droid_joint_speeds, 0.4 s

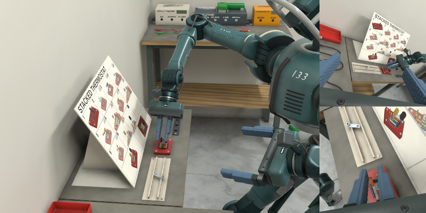R joints 109 56 -123 116 -84 31 -4, 470 -142 56, 32 54 -78, 85 -53 -2, 17. L joints 22 36 32 122 -83 91 2, 414 292 269, 60 -77 -23, -67 -64 37, 110. Torso joints 295. Base. Camera 757 943 754, -22 -86 -46, -96 26 -2

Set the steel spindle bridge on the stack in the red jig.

[-0.13, -0.23, 0.16, 0.14, -1.16, 0.26, 1.80, 0.85, 0.00, 0.00, 0.00, 0.00, 0.00, 0.00, 0.00, 0.00, 0.001, 0.000, 0.000, 0.000]
